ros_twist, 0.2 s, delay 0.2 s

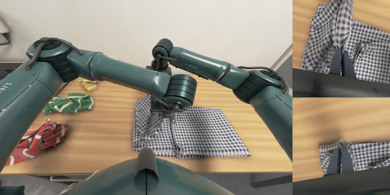R 541 -46 956, 26 6 -96, 1 -100 -6, 5. L 388 -64 954, 49 6 -87, 2 -100 -6, 4. Base. Head 0 43. Camera 113 -1 1280, 73 0 -68, 0 -100 0

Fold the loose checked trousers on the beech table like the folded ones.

right_twist: {linear: {x: 0.000, y: 0.000, z: 0.000}, angular: {x: 0.00, y: 0.00, z: 0.00}}
right_gripper: {position: 0.004}
left_twist: {linear: {x: 0.000, y: 0.000, z: 0.000}, angular: {x: 0.00, y: 0.00, z: 0.00}}
left_gripper: {position: 0.000}
cmd_vel: {linear: {x: 0.000, y: -0.176}, angular: {z: 0.00}}
head: {pan: 0.00, tilt: 0.00}
